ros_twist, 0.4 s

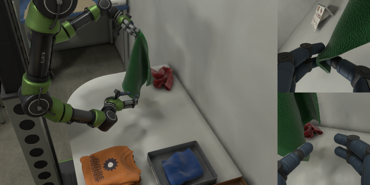R 369 -34 173, 87 45 -18, 46 -89 0, 33, tips 0 -26 146, 12 24 146, -12 24 146. L 437 98 437, 25 -96 -7, 76 24 -60, 0, tips 0 5 141, 12 -7 144, -12 -6 144. Base. Camera 61 -1103 1152, 23 72 -65, 95 -30 0

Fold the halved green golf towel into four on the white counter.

right_twist: {linear: {x: 0.010, y: -0.009, z: -0.012}, angular: {x: 0.00, y: 0.00, z: -0.05}}
right_gripper: {position: 0.034}
right_thumb: {thumb_x: 0.000, thumb_y: 0.000, thumb_z: 0.000}
right_index: {index_x: 0.000, index_y: 0.000, index_z: 0.000}
right_middle: {middle_x: 0.000, middle_y: 0.000, middle_z: 0.000}
left_twist: {linear: {x: -0.005, y: 0.005, z: 0.001}, angular: {x: 0.03, y: -0.07, z: -0.26}}
left_gripper: {position: 0.000}
left_thumb: {thumb_x: 0.000, thumb_y: 0.000, thumb_z: 0.000}
left_index: {index_x: 0.000, index_y: 0.000, index_z: 0.000}
left_middle: {middle_x: 0.000, middle_y: 0.000, middle_z: 0.000}
cmd_vel: {linear: {x: 0.000, y: 0.000}, angular: {z: 0.000}}
